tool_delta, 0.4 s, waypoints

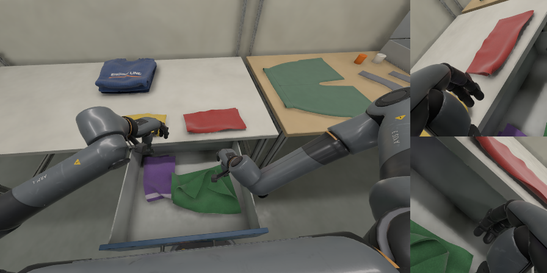R 77 611 311, -2 100 4, -18 -4 98, 57, tips 17 10 123, 27 84 124, 6 84 125, -16 84 121. L -168 442 318, 2 100 2, -39 3 -92, 57, tips 17 -10 124, 27 -83 125, 6 -84 125, -16 -84 121. Base. Head -5 52. Camera 1365, 0 79 61, 100 0 0

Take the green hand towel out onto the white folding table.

R497502510500500500499t500500500i500500500m500500500r500500500 L549509553500498464501t500501500i500500500m500500500r500500500 B500500500
